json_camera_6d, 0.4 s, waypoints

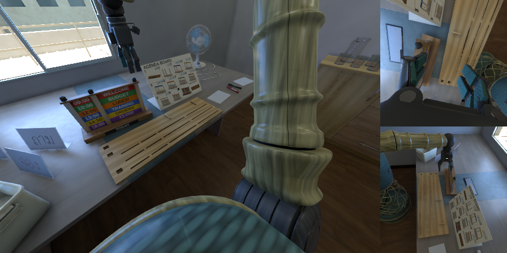R -268 -275 578, 0 72 69, 62 55 -57, 79. Camera 545, 0 -72 -69
{"arm": {"position": [-0.268, -0.275, 0.578], "rotation": [0.788, -0.429, 0.441, 0.615, 0.546, -0.569], "gripper": 0.079}}

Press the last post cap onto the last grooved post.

{"done": true}
